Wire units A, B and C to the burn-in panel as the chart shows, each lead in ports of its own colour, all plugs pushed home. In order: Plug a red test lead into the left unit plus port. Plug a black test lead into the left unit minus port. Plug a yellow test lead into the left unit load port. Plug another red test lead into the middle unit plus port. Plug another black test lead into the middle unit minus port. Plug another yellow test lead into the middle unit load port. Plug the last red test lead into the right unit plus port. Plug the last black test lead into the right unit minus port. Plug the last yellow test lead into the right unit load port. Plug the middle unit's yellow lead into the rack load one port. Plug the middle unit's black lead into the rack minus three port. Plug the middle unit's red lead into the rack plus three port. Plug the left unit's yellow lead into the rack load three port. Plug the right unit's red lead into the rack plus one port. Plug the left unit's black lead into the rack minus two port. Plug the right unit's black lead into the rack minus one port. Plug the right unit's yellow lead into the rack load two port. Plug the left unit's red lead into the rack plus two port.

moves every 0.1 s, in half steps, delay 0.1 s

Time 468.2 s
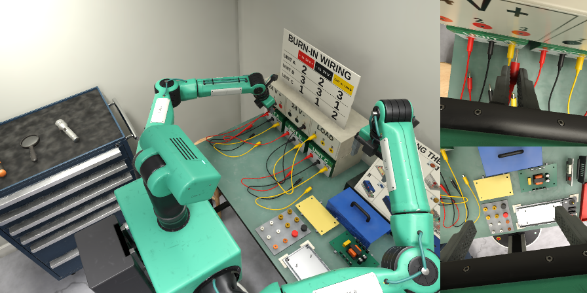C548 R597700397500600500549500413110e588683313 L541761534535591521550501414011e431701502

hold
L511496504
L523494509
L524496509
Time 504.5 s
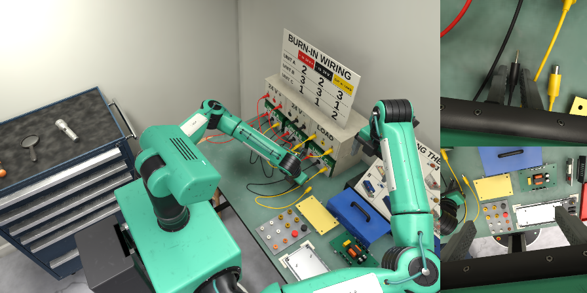C548 R597700397500600500549500413110e588684313 L566800458532591526563501422019e473721489

hold
L498502500500500500500
hold
hold
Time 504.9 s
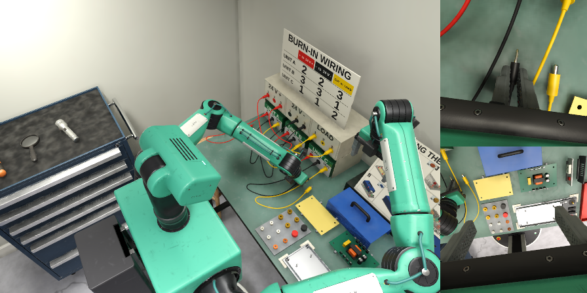C548 R597700397500600500549500413110e588684313 L566800458532591526562500422011e473721489

L498502500500500500496
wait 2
L474494483
L454484465
L450456460500502500500e483480514
L458428466500506500500e485464516
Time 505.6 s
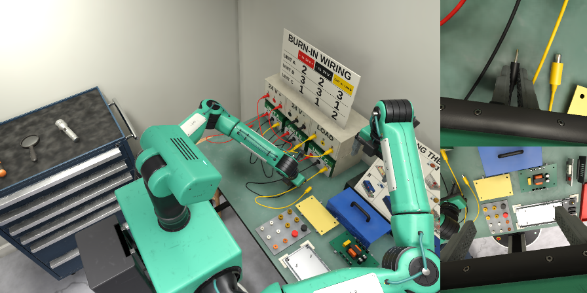C548 R597701397500600500549500413110e588684313 L560798453533591526562500422011e469720491

L475404479500508502500e489454515
L487390488500510502500e489448515
L494384493500510502500e491440514
L495386497500510500500e492442510
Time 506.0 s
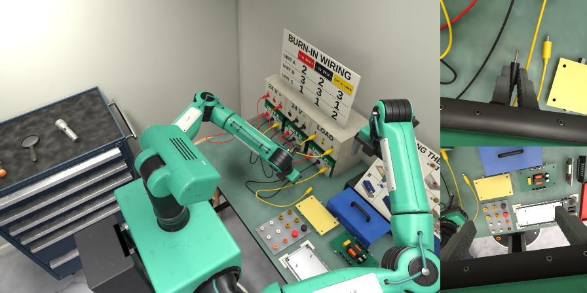C548 R597700397500600500549500413110e588684313 L555778449534591524557500418011e466709494

L495396505500510500500
L494410518500510500500
L491432543500508500500
L489454564
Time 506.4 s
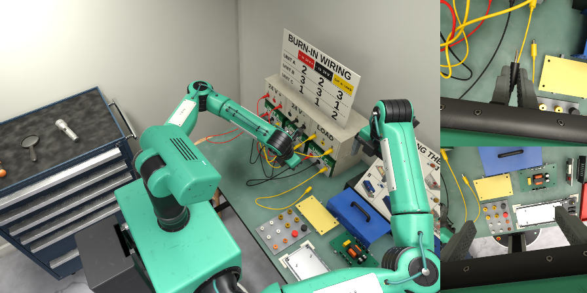C548 R597700397500600500549500413110e588684313 L554757452536591521551500414011e460700497

L486476589
L485490603e440492515
L483498610e437494513
L483498610e445496510
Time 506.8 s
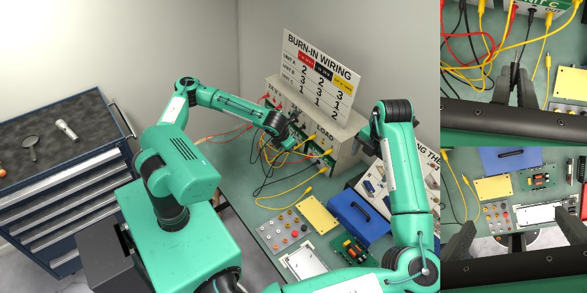C548 R597700397500600500549500413110e588684313 L552753471536591521550500413011e447698500

L485498610
L485498612
L485500612
L487502609
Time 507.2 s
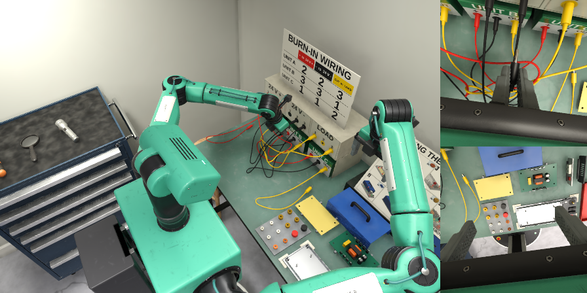C548 R597700397500600500549500413110e588684313 L548753495536591521550500413011e437698501

L491508602e486502501
L499514588e502504500
L511524561e518510498
L523532532e532514497
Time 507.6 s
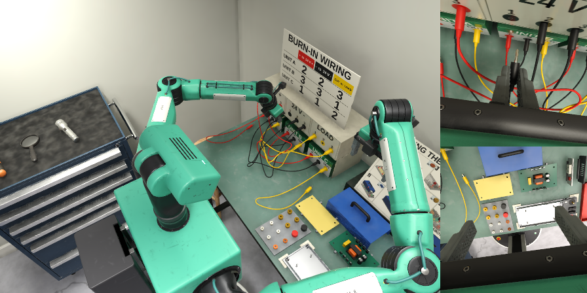C548 R597700397500600500549500413110e589683313 L547756516536591520550500413011e435700501

L519522510
L508506500
hold
hold
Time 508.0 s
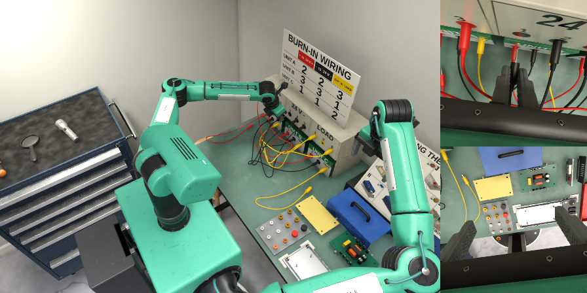C548 R597701397500600500549500413110e588684313 L550760519535591521550500413011e438701501

hold
hold
hold
hold
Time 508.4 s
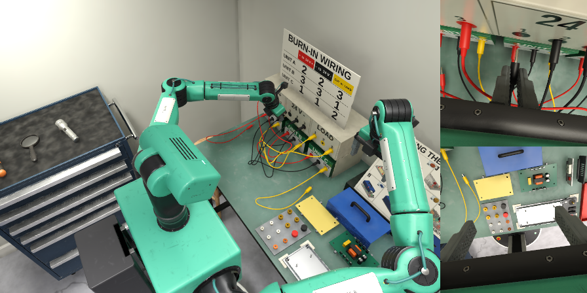C548 R597700397500600500549500413110e588684313 L550760519536591521550500413011e438701501

L499496496
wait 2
L511496502
L520496508
L523496509
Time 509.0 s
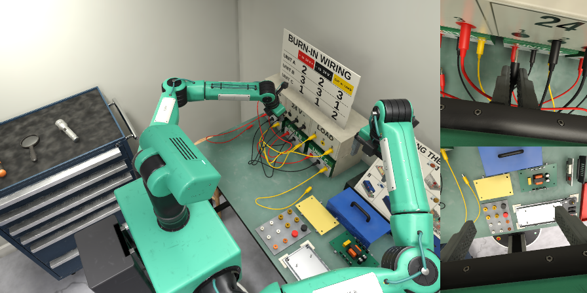C548 R597700397500600500549500413110e588684313 L552760520536591521550500414011e441701501

L518498508
L518496506
L518496508
L523496509
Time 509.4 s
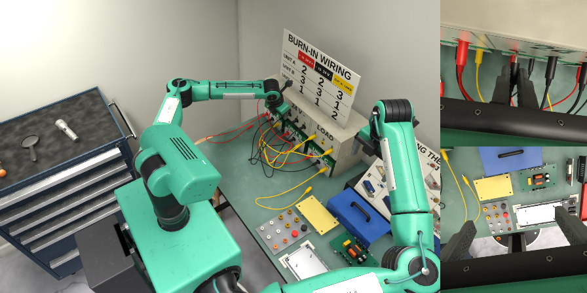C548 R597700397500600500549500413110e588684313 L556760522535591521550500414011e445701500

L525496511
L518496508
hold
hold
